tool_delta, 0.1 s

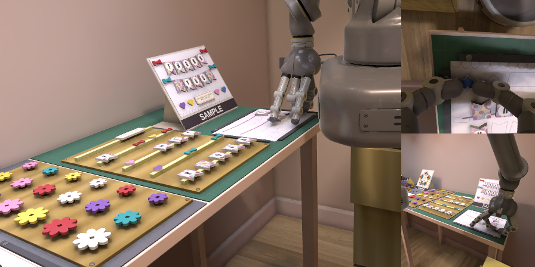R 252 317 1133, -5 100 -6, -58 -8 -81, 11, tips 0 -19 158, 30 114 165, 0 16 161, -30 114 166. Camera 321, -3 30 95, 100 9 0

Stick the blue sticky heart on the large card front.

R500500500500500500498i500499501r500499500
